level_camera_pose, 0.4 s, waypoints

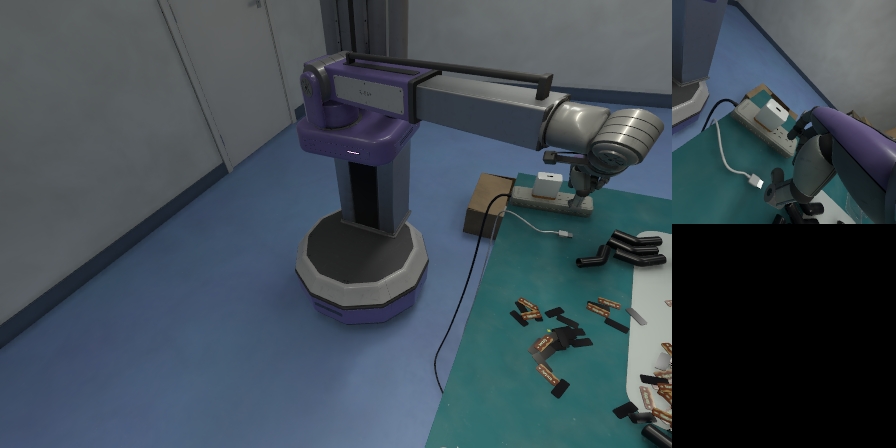R 438 493 560, 3 100 -1, 43 -1 90, 26, tips 16 17 107, 16 79 107, 6 37 87, -8 32 78, -18 32 70. Camera 584, -8 67 74, 99 12 0
R610623390503600499543499590026t500500500i500500500m500500500r500500500l500500500

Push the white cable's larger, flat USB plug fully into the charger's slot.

R610629384500600500543500591019t500503499i500495499m500499499r500499498
